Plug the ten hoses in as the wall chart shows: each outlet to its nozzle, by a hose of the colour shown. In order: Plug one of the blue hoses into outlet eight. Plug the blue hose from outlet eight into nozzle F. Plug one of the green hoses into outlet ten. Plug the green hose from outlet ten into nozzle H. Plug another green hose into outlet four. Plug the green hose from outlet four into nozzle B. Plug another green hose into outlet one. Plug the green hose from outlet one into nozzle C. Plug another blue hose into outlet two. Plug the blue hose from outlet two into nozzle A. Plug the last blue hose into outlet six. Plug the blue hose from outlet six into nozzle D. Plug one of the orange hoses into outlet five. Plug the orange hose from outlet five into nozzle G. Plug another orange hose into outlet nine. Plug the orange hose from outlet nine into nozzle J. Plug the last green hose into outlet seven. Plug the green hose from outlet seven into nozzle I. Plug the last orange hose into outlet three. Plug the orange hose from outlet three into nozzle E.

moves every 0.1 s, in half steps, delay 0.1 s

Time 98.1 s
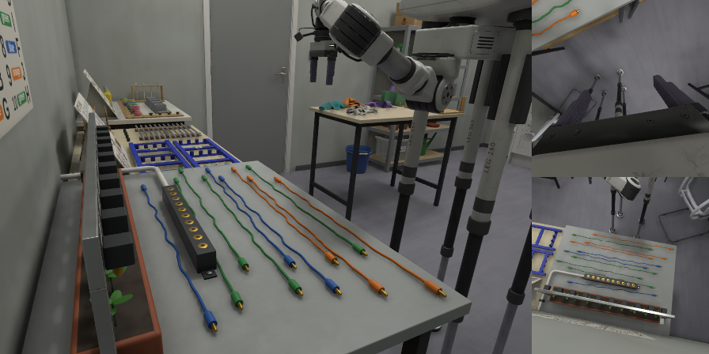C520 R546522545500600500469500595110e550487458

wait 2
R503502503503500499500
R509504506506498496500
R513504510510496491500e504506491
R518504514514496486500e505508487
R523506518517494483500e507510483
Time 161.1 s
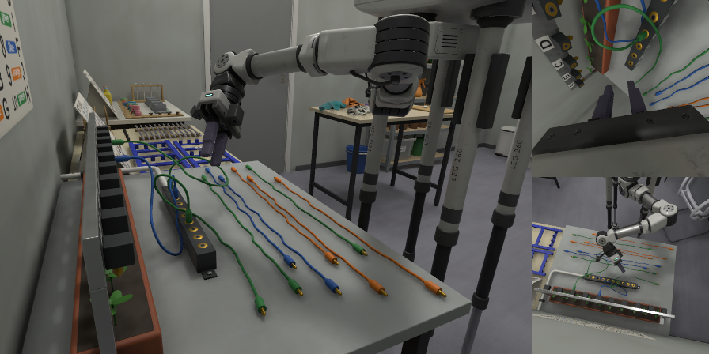C520 R475551409488570429538569562026e556497400

R528488462512420553500e522492495
R530498461510420552500e524490496
R529504459508418551500e523498494
R528510462507418550500e518512491
R526518466505416549500e516504495
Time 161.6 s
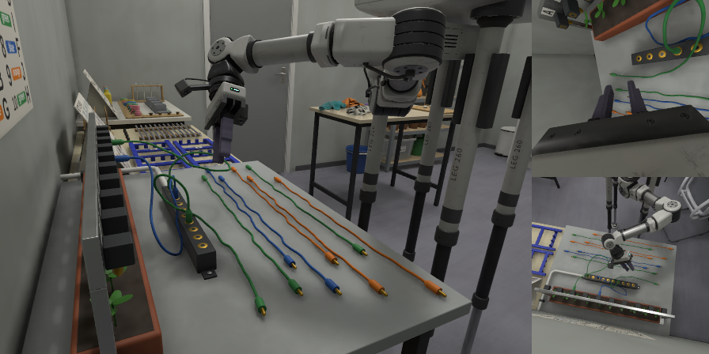C520 R482548399503576435450557565026e561495399

R524526469501416547500e508504497
R520530472498414546500e504510496
R520540477496414545500e501504498
R517546479494416544500e497514496
R517552479492420538500e497514496
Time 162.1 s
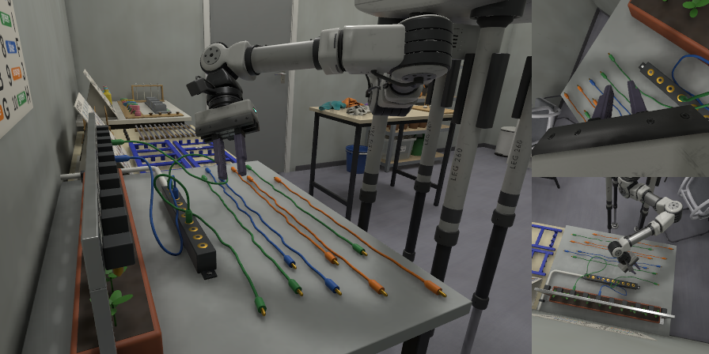C520 R488555392516580443403525508026e564497398

R517562479495430533500e497514496
R512560481496454522500e502512496
R509552487498478513500e505518494
R504534491e503518495
R503516495
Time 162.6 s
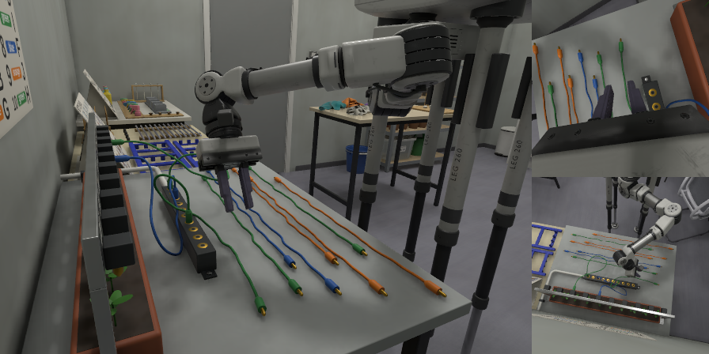C520 R492569387523583449409500459026e563501396

hold
R500500500
hold
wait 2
R502476492500502500500
R505450480500504500500
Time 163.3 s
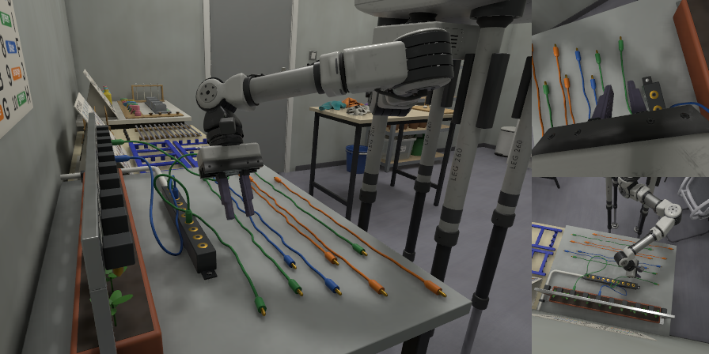C520 R492571386523583449409500459026e564502396

R511416468500506500500e533458505
R515404456500510500500e540448509
R521422435500512500500e547460505
R525468418500512500500e550486498
R525536423500510500500e539522488
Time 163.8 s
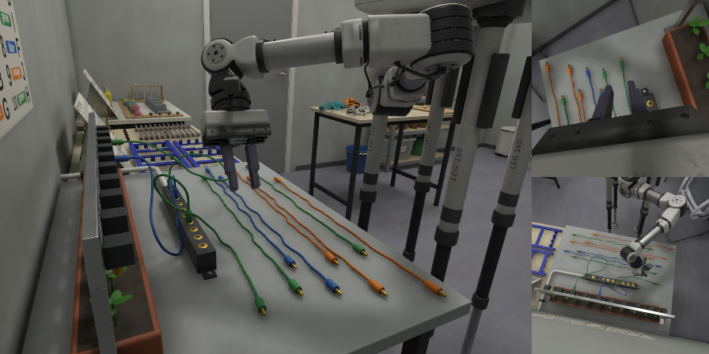C520 R495553377519583448406500465026e572493397

R519592438500510500500e524546483
R513618455500510500500e516558481
R511616461500508500500e508558484
R507590472e504548488
R504562482e499534493
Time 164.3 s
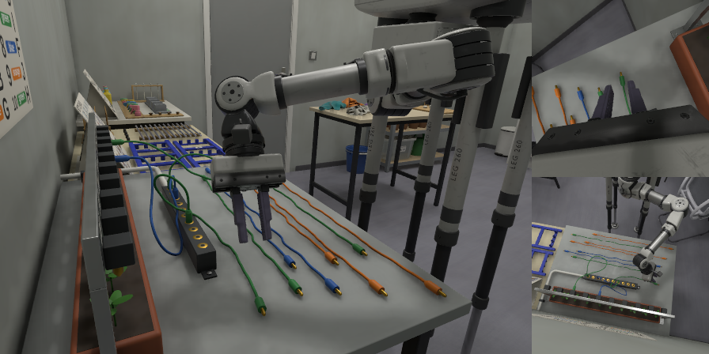C520 R500572362515583447404500473026e578503394

R502532492
R502516496
R501504498
R500502500
hold
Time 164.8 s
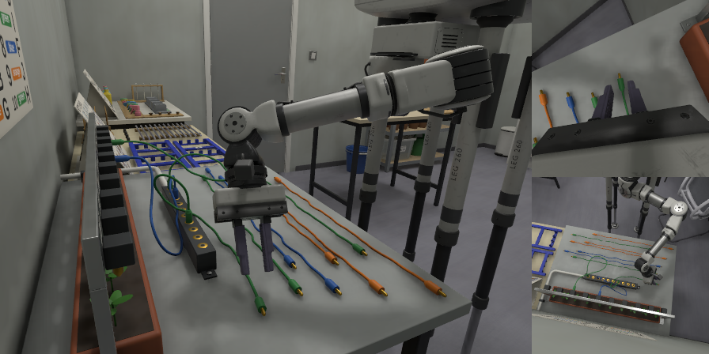C520 R500581359515583446404500473026e578508393

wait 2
R504522497
R506542492
R507552490
R503542490e496516498
R502536492e496516498
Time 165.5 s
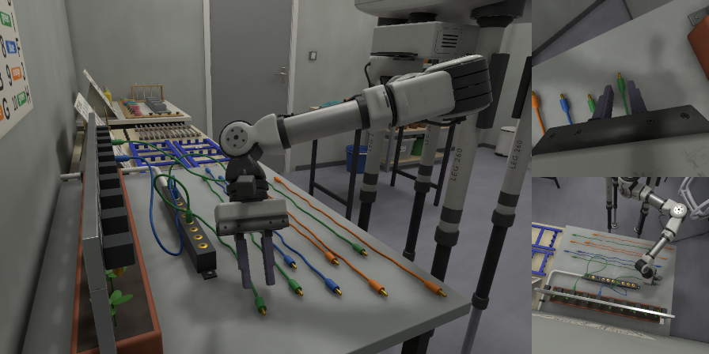C520 R501588358515583446404500473026e578512392

R502528492e496516498
R503518495e503508499
R501508498e500502500
hold
R500500500500500500474
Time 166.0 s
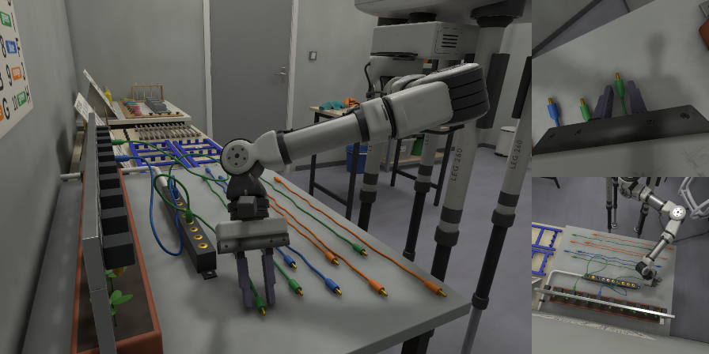C520 R502594357515583446404500474026e578515392

hold
hold
hold
hold
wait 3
R498476508
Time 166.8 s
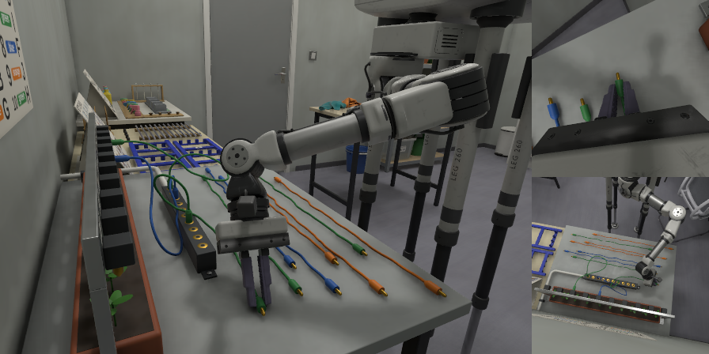C520 R502594357515583446404500474013e578515392

R496448513500504500500
R484418514500518500500e517450506
R472404511500538500500e527440509
R454406502500564500500e538444510
R444420492500586500500e549460509
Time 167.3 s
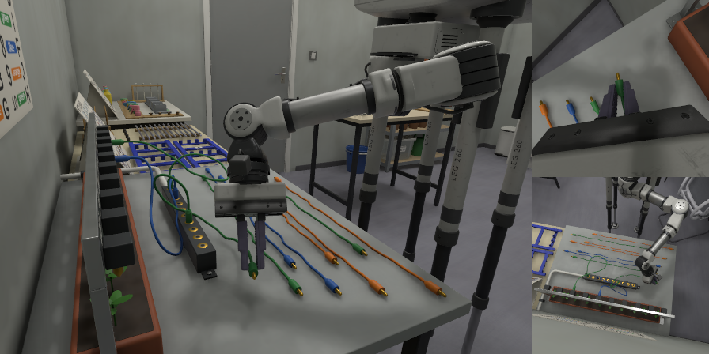C520 R498577359505583444400500491013e581507393

R436428486500596500500e550476507
R433430487502598501500e545492504
R434430490501598503500e535502502
R435434492501594503500
R435448488499580502500
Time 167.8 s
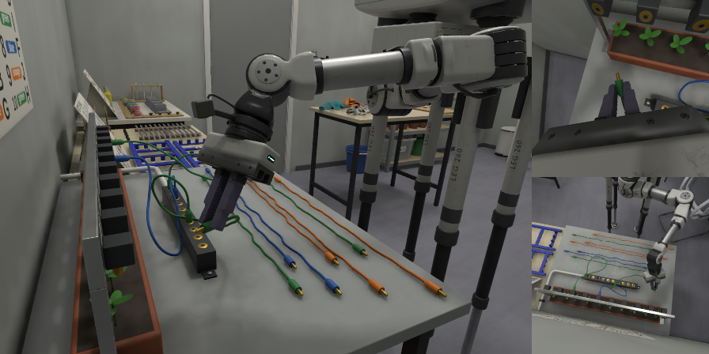C520 R482559357463583459426500567013e591501394

R432468484499560502500
R438492481499536502500e453528492
R452506481500516500500e451516496
R471508486500506500500
R486506493
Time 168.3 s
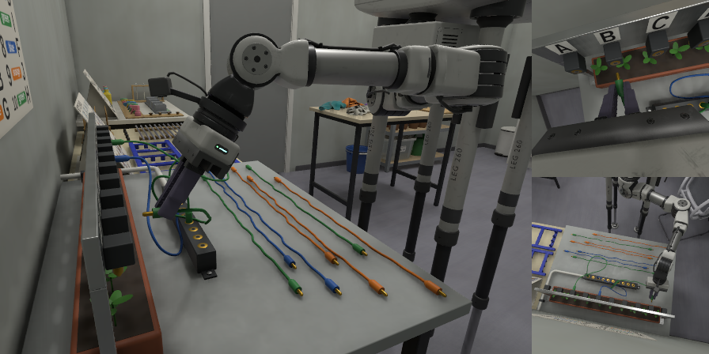C520 R467554352450583476456500590013e584507392

hold
hold
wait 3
R498500499502500496500
R495500497504498491500
R487500494505498489500
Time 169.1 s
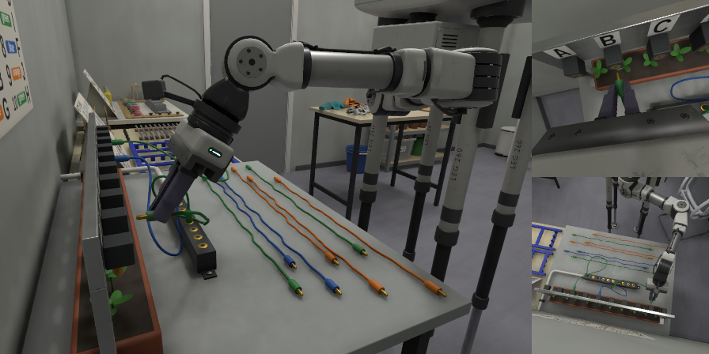C520 R466555352451584476456500590013e581508392

R480500490
R478500489
R480500490
R480500490
R484500492
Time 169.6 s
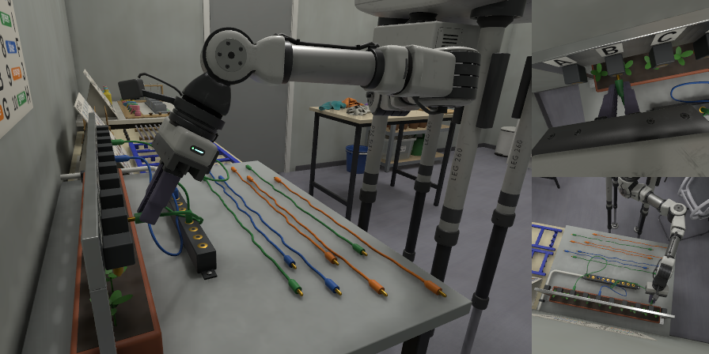C520 R463555350455587478455500590013e573508393

R485502495
R483502494
R481502493
R486502497
hold
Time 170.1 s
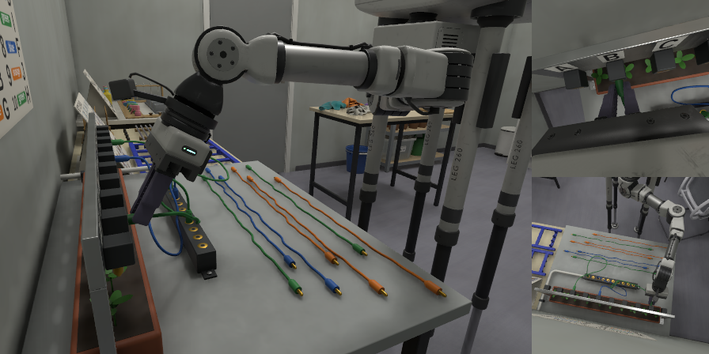C520 R461555349456587478455500589013e571509393

R486502497
R484502496
hold
hold
R500502500499500502500
R502502501498500504510
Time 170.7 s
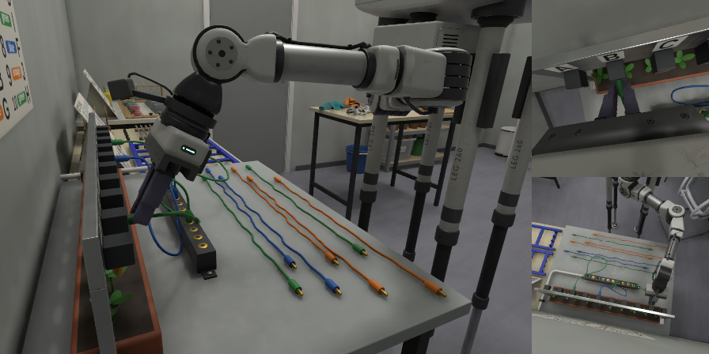C520 R461555349457587478455500589013e570509393

R502502501498502504508
hold
hold
R504496502
R518480509
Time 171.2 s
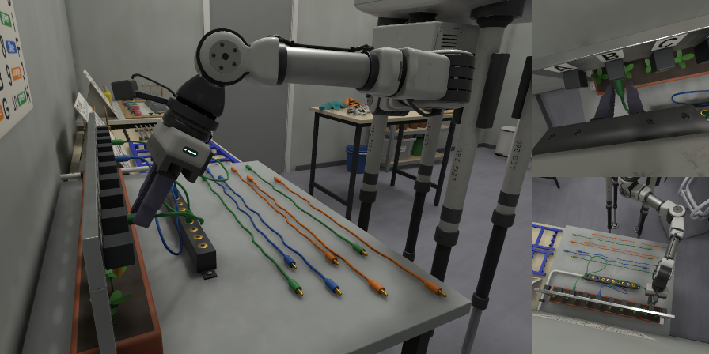C520 R461555349455586478456500590021e572509393

R532462520500500500505
R543448548500506500500e559468502
R542450579500516500500e563466504
R521468611502528501500e552480503
R499492633502538501500e529496501
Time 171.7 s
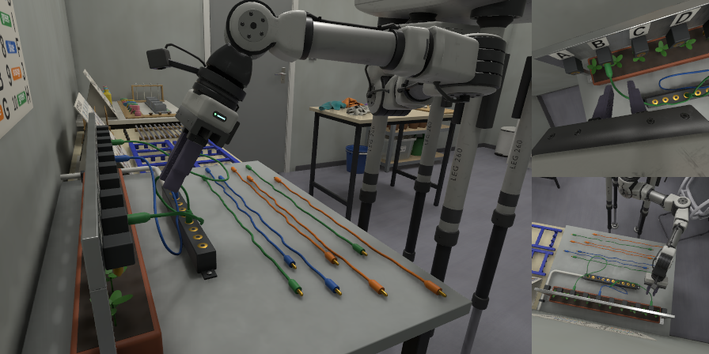C520 R469546358454586479460500592026e582504393

R485506647502544501500e510508498
R484508650502546501500e499512497
R484508650502546501500e493514496
R484508650502544501500e484512497
R484508650502544501500e472512497
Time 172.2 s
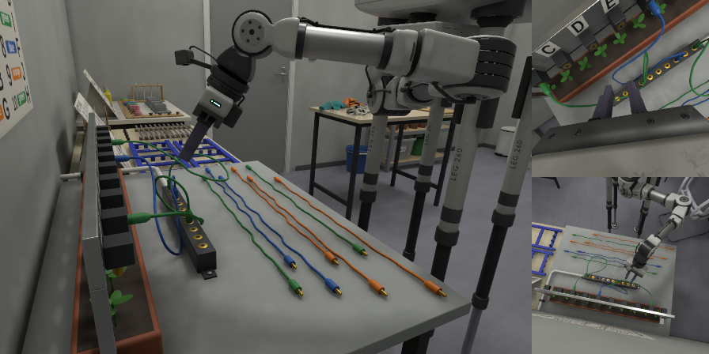C520 R466545397448586499498500600026e586504393

R485506649502544501500e465512498
R486506649501546503500e458512499
R487506648504544502500e448512501
R487508648504544502500e440510504
R488508646502544501500e432512507
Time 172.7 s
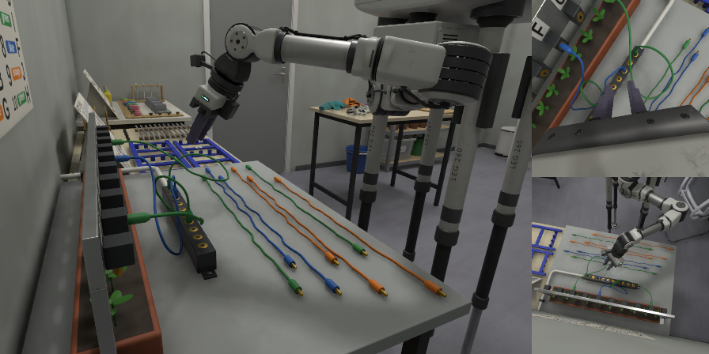C520 R462547435451585520536499593026e577507393

R488506646501544503500e422510513
R488506646501544503500e416514517
R489518644501546503500e414518520
R490536638502546501500e409528526
R493566619502546501500e419550525
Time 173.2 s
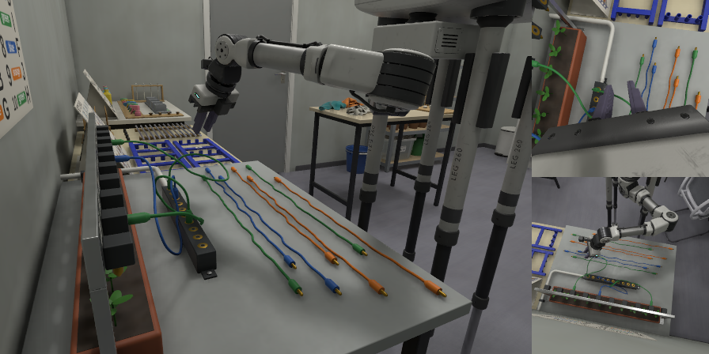C520 R459549468459584536566499575026e557510396

R495592600502546501500e427562526
R497612579501540503500e441572524
R496614563501534503500
R495594542502520501500e469558518
R495566524502510501500e479536514
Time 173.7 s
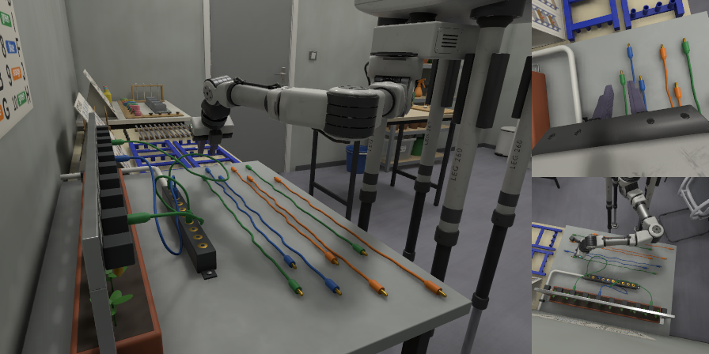C520 R458575494476583550590500544026e539525403

R496536509
R498516504
hold
hold
R500500500
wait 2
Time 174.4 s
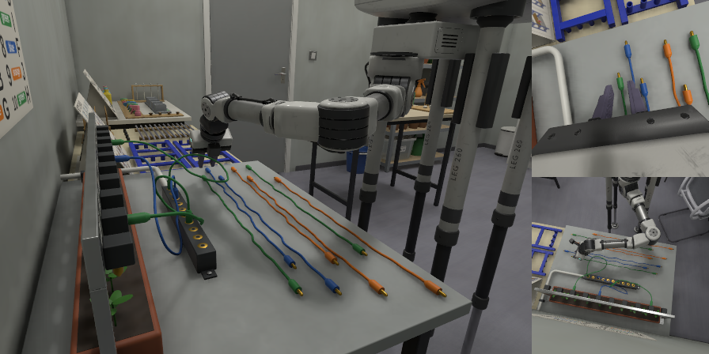C520 R457581496476583551591500542026e537530405

hold
R496522504
R491542509
R490550511
R491542509e488516510
R496536509
R496530507
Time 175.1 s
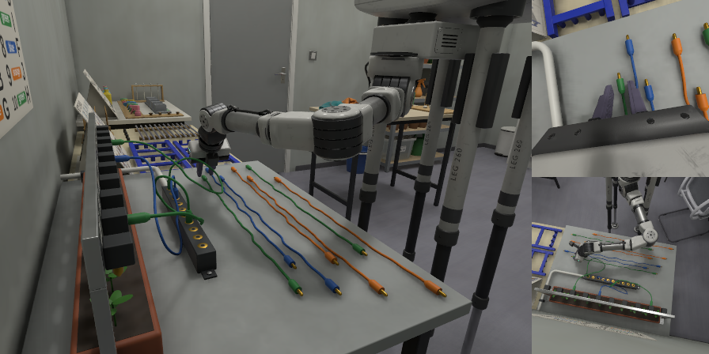C520 R455590498477583551591500542026e535535407

R498518504
hold
hold
R500504500500500500475
hold
